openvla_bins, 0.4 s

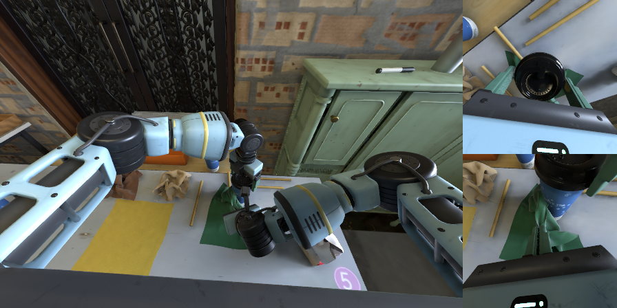R 15 204 556, -21 10 97, 95 -23 23, 2. L 46 98 592, -1 71 71, 70 51 -50, 96. Base. Head 3 45. Camera 629, 0 -71 -71

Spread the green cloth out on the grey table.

129 127 123 128 128 128 92 128 128 128 128 128 128 217 128 128 128 128 128
